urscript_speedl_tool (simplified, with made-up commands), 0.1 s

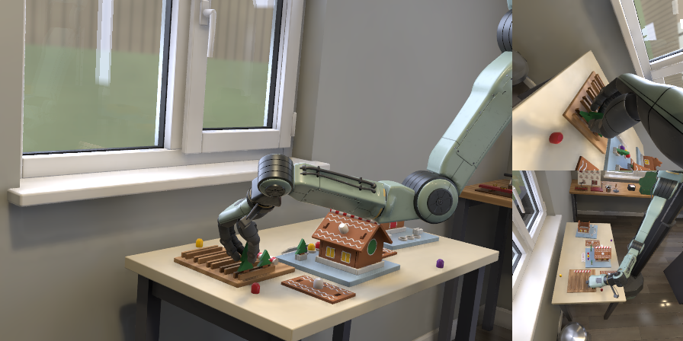R 11 434 1435, 25 91 34, -74 -5 67, 17, tips 19 38 148, 31 75 150, 8 74 149, -13 48 80. Base. Camera 501, 1 17 99, 100 -8 0

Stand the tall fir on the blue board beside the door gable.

speedl(in_tool([0.000, 0.000, 0.000, 0.00, 0.00, 0.00]), a=5)
rq_move(231)
set_thumb([0.000, 0.020, 0.000])
set_index([0.000, -0.030, 0.000])
set_middle([0.000, -0.028, -0.005])
set_ring([0.000, 0.000, 0.000])
set_base([0.000, 0.000, 0.00])
